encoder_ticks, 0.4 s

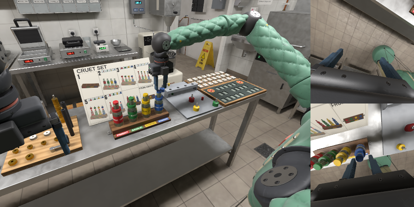R joints 120 18 -103 101 -62 82 -90, 675 110 1040, 0 0 -100, -21 -98 0, 38. L joints 36 121 -19 115 121 -97 12, 440 647 1143, 0 0 -100, 0 -100 0, 110. Torso joints 493. Base. Camera 142 589 1402, 65 -54 -54, -64 -77 0
3419,2252,875,3195,1337,2981,1024,38,2457,3420,1829,3355,3422,947,2187,110,493,0,0,2048

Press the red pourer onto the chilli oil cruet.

3431,2343,861,3258,1329,2990,996,49,2457,3420,1828,3355,3422,947,2187,110,494,0,0,2048
